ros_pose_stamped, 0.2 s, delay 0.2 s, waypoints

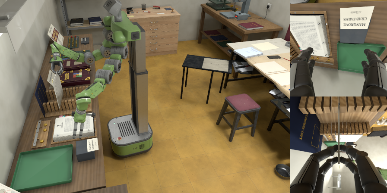R 584 40 247, 8 81 -58, -100 10 0, 0, tips 19 -5 145, 18 8 146, -18 7 145, -18 -6 146. L 485 700 200, 28 -19 -94, 13 98 -16, 126, tips 18 74 147, 18 -74 147, -18 -74 147, -18 74 147. Base. Camera 401 1860 1208, -24 -77 -58, -95 31 -1
right_pose: {position: {x: 0.5844, y: 0.0396, z: 0.2467}, orientation: {x: -0.597, y: 0.659, z: 0.307, w: 0.340}}
right_gripper: {position: 0.0000}
right_thumb: {thumb_x: 0.0187, thumb_y: -0.0054, thumb_z: 0.1455}
right_index: {index_x: 0.0184, index_y: 0.0076, index_z: 0.1456}
right_middle: {middle_x: -0.0184, middle_y: 0.0071, middle_z: 0.1452}
right_ring: {ring_x: -0.0184, ring_y: -0.0061, ring_z: 0.1456}
left_pose: {position: {x: 0.4846, y: 0.7005, z: 0.1998}, orientation: {x: 0.052, y: 0.984, z: -0.088, w: 0.146}}
left_gripper: {position: 0.1261}
left_thumb: {thumb_x: 0.0184, thumb_y: 0.0740, thumb_z: 0.1466}
left_index: {index_x: 0.0184, index_y: -0.0741, index_z: 0.1465}
left_middle: {middle_x: -0.0184, middle_y: -0.0741, middle_z: 0.1465}
left_ring: {ring_x: -0.0184, ring_y: 0.0740, ring_z: 0.1466}
base: {forward: 0.0000, left: 0.0000, turn_left: 0.000}

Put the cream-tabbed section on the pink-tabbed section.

right_pose: {position: {x: 0.5867, y: 0.0664, z: 0.3397}, orientation: {x: -0.539, y: 0.596, z: 0.400, w: 0.441}}
right_thumb: {thumb_x: 0.0186, thumb_y: 0.0232, thumb_z: 0.1257}
right_index: {index_x: 0.0184, index_y: -0.0332, index_z: 0.1153}
right_middle: {middle_x: -0.0184, middle_y: -0.0316, middle_z: 0.1158}
right_ring: {ring_x: -0.0184, ring_y: 0.0328, ring_z: 0.1156}
left_pose: {position: {x: 0.4849, y: 0.7004, z: 0.1994}, orientation: {x: 0.052, y: 0.984, z: -0.085, w: 0.146}}
left_ring: {ring_x: -0.0184, ring_y: 0.0741, ring_z: 0.1465}
base: {forward: -0.0002, left: 0.0004, turn_left: 0.000}
